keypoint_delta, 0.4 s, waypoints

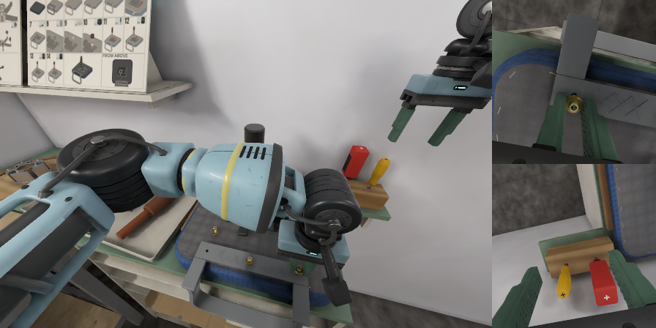R 375 161 332, -1 100 1, -97 -1 23, 70. L 116 385 162, 0 100 -1, -97 0 23, 17. Base. Head 0 35. Camera 486, 0 57 82, 100 0 0

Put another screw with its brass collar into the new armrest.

R500500500 L500512500516501497484500504 B500500500
